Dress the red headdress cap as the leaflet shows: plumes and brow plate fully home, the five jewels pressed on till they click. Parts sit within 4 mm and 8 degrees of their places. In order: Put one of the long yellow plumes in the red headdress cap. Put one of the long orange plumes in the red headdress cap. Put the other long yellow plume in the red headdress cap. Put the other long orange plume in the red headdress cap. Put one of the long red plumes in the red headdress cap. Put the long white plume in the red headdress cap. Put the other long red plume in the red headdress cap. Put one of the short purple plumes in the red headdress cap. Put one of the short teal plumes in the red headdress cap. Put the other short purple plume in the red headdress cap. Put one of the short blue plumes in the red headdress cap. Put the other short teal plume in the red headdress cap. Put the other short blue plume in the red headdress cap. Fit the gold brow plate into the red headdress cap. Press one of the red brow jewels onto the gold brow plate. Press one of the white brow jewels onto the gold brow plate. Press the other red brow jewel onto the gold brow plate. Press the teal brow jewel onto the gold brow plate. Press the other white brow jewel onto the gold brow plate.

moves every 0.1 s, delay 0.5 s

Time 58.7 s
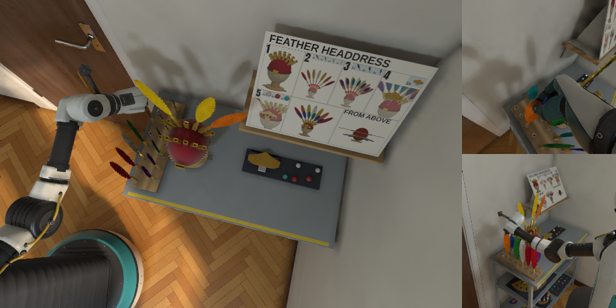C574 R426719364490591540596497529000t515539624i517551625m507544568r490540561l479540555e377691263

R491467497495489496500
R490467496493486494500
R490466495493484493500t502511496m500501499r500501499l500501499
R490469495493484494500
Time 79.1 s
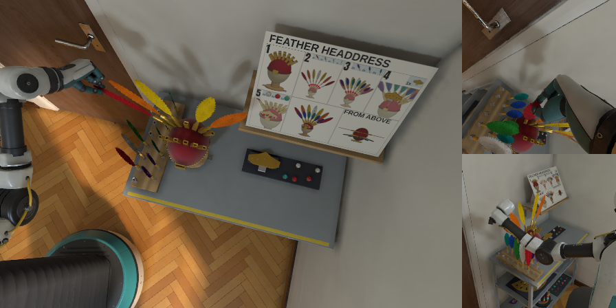C574 R407694357539592493533493594001t516533624i516553626m506545563r490543556l478541551e363686269

R490476499499500499500r500500502l500500502
R493478496498501499500m500500502r500500502
R498486492498505500500r500500501l501500502
R505493487499510500500
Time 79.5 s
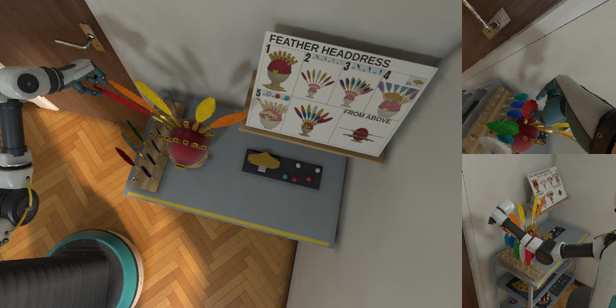C574 R407694357539592493534493594009t516529625i515564625m506543570r490540563l479539556e363686269

R508501483500514501500
R508505481501517502500
R507509480502518503500
R505510481504518503500
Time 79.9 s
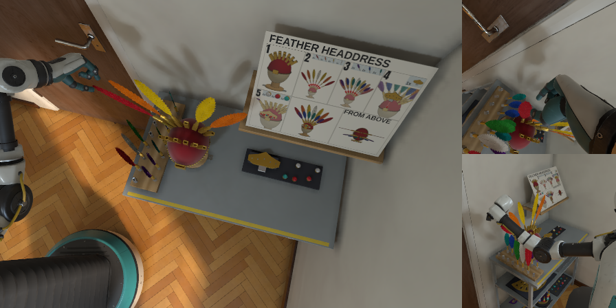C574 R404685356540591490536495593012t515528624i515566625m506543574r490541566l479539559e361681272

R505513481504518502500
R505514482504518502500
R505515482504518502500
R504516482505518502500
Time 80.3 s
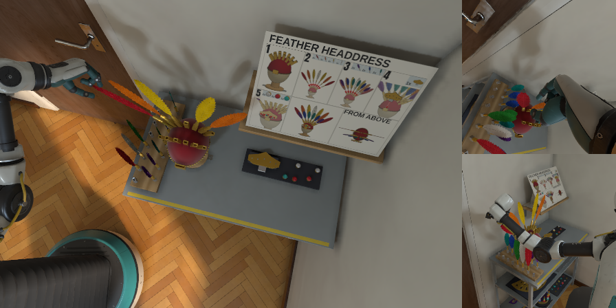C574 R407687349534592483555495584012t515528624i515566625m506543574r490540566l479539560e362684270

R504518482505517502500
R504520483505517502500
R505522483505515501500
R506524485504512500500
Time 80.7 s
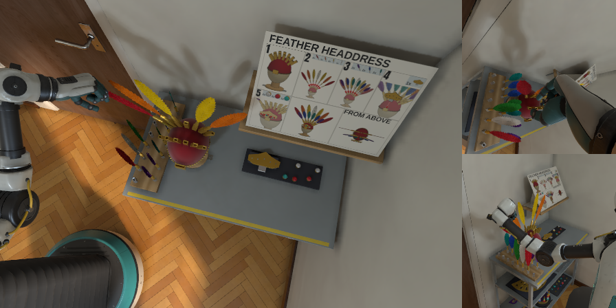C574 R410695340525595481578493563012t515528624i515566625m506543574r490540566l479539560e363690267

R506523488502508500500
R506520492501504499500
R503513496
hold
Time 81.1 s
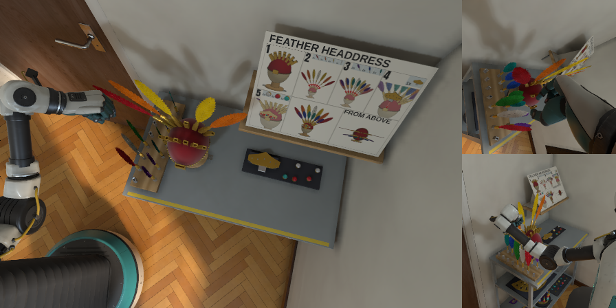C574 R412703334518597483590491543012t515528624i515566625m506543574r490540566l479539560e365696262

hold
hold
hold
R500505498500501500500
